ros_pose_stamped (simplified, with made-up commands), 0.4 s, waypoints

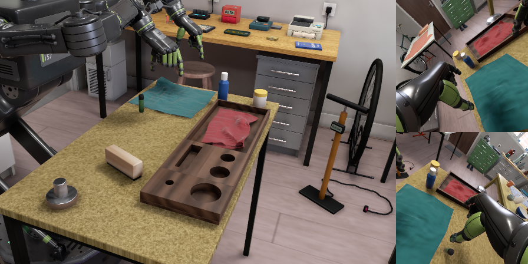R 425 121 151, 3 7 -100, 100 -5 3, 59, tips 15 -4 124, 15 97 126, 6 43 74, -10 40 66, -21 39 59. L 423 321 151, 2 -7 -100, -100 4 -3, 59, tips 15 4 125, 15 -98 126, 6 -44 74, -10 -40 66, -21 -40 59. Base. Camera 907 -944 574, -28 83 -48, 94 35 5
right_pose: {position: {x: 0.4251, y: 0.1213, z: 0.1515}, orientation: {x: -0.725, y: -0.688, z: -0.037, w: 0.016}}
right_gripper: {position: 0.0592}
right_thumb: {thumb_x: 0.0148, thumb_y: -0.0039, thumb_z: 0.1244}
right_index: {index_x: 0.0153, index_y: 0.0972, index_z: 0.1257}
right_middle: {middle_x: 0.0064, middle_y: 0.0433, middle_z: 0.0740}
right_ring: {ring_x: -0.0099, ring_y: 0.0404, ring_z: 0.0657}
right_little: {little_x: -0.0215, little_y: 0.0390, little_z: 0.0594}
left_pose: {position: {x: 0.4232, y: 0.3207, z: 0.1507}, orientation: {x: 0.691, y: -0.722, z: 0.035, w: 0.018}}
left_gripper: {position: 0.0592}
left_thumb: {thumb_x: 0.0146, thumb_y: 0.0036, thumb_z: 0.1245}
left_index: {index_x: 0.0148, index_y: -0.0977, index_z: 0.1258}
left_middle: {middle_x: 0.0064, middle_y: -0.0437, middle_z: 0.0741}
left_ring: {ring_x: -0.0100, ring_y: -0.0401, ring_z: 0.0658}
left_little: {little_x: -0.0211, little_y: -0.0395, little_z: 0.0591}
base: {forward: 0.0000, left: 0.0000, turn_left: 0.000}

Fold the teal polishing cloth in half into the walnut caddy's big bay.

right_pose: {position: {x: 0.4070, y: 0.1307, z: 0.0532}, orientation: {x: -0.726, y: -0.687, z: -0.026, w: 0.025}}
right_gripper: {position: 0.0591}
right_thumb: {thumb_x: 0.0149, thumb_y: -0.0039, thumb_z: 0.1244}
right_index: {index_x: 0.0153, index_y: 0.0973, index_z: 0.1257}
right_middle: {middle_x: 0.0064, middle_y: 0.0433, middle_z: 0.0741}
right_ring: {ring_x: -0.0099, ring_y: 0.0404, ring_z: 0.0659}
right_little: {little_x: -0.0213, little_y: 0.0390, little_z: 0.0594}
left_pose: {position: {x: 0.4062, y: 0.3325, z: 0.0520}, orientation: {x: 0.692, y: -0.722, z: 0.023, w: 0.022}}
left_gripper: {position: 0.0590}
left_thumb: {thumb_x: 0.0147, thumb_y: 0.0035, thumb_z: 0.1246}
left_index: {index_x: 0.0149, index_y: -0.0970, index_z: 0.1258}
left_middle: {middle_x: 0.0057, middle_y: -0.0437, middle_z: 0.0743}
left_ring: {ring_x: -0.0101, ring_y: -0.0406, ring_z: 0.0653}
left_little: {little_x: -0.0214, little_y: -0.0397, little_z: 0.0586}
base: {forward: 0.0000, left: -0.0001, turn_left: 0.000}
